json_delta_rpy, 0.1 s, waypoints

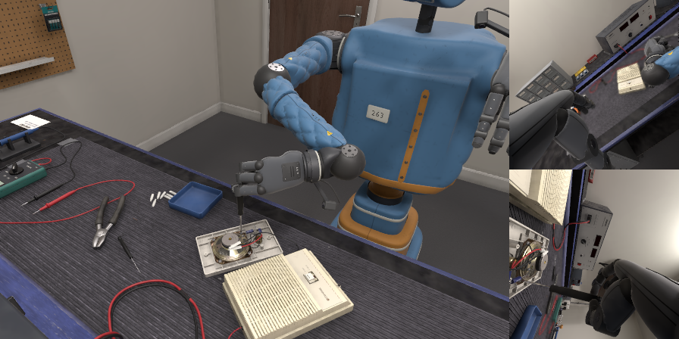R 648 -186 141, 8 -94 -33, 95 -3 32, 0, tips 18 33 108, 25 55 109, 6 45 63, -14 43 56. L 439 202 280, 0 0 -100, -100 0 0, 96, tips 17 13 122, 29 -106 123, 6 -107 125, -18 -107 121. Camera 1105 159 548, -69 -46 -55, -55 83 0

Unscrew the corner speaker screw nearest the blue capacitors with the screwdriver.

{"right": {"position": {"x": -1.0, "y": 0.3, "z": -3.5}, "rotation": {"roll": 0.1, "pitch": 0.1, "yaw": 0.0}, "thumb": {"thumb_x": 2.3, "thumb_y": 6.5, "thumb_z": -2.8}, "index": {"index_x": 0.0, "index_y": -7.0, "index_z": -4.8}, "middle": {"middle_x": 0.0, "middle_y": 0.0, "middle_z": -0.1}, "ring": {"ring_x": 0.1, "ring_y": 0.0, "ring_z": -0.1}}, "left": {"position": {"x": 0.0, "y": 0.1, "z": -0.1}, "rotation": {"roll": 0.0, "pitch": -0.1, "yaw": 0.0}}}
